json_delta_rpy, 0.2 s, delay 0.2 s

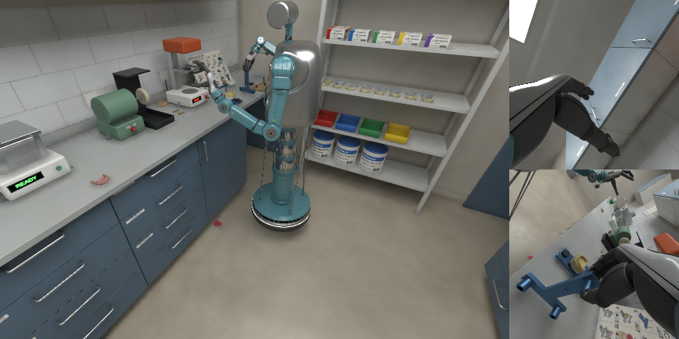R 363 -472 1102, 28 0 -96, 36 93 11, 24, tips 16 27 124, 23 66 125, 6 66 125. L 498 217 1237, 97 -6 22, 23 9 -97, 96, tips 15 12 123, 21 -106 124, 4 -106 125. Base. Camera -35 1462 1580, 14 -80 -58, -98 -18 1

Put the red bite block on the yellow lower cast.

{"right": {"grip": 0.10}, "base": {"forward": -43.5, "left": 29.2, "turn_left": -4.5}}
